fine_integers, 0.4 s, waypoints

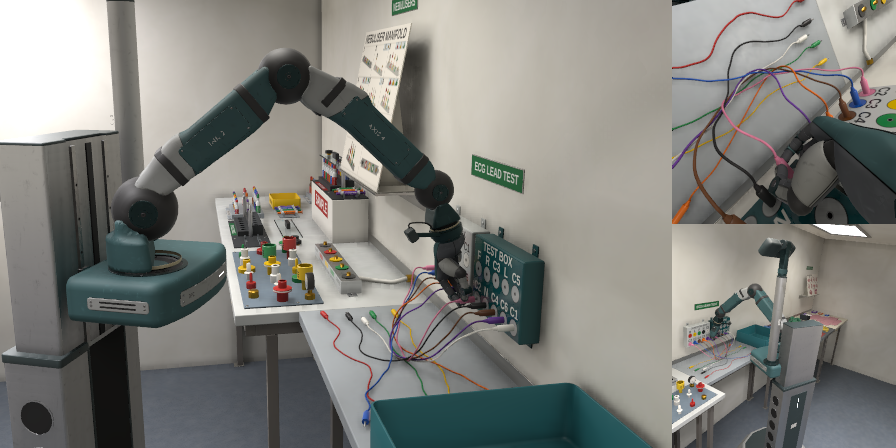R 623 220 126, 55 -41 -73, -24 76 -60, 0, tips 18 36 106, 19 56 109, 6 45 63. Base. Camera 652 -1091 575, -21 95 -22, 98 22 0
62335,21970,12621,-5698,24848,-7614,0,1837,3593,10594,1862,5592,10896,640,4475,6267,0,0,0

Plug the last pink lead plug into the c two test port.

63177,22353,12948,-5661,24791,-7548,31,2094,5373,9570,2274,3778,9574,640,4545,6194,-2,2,0
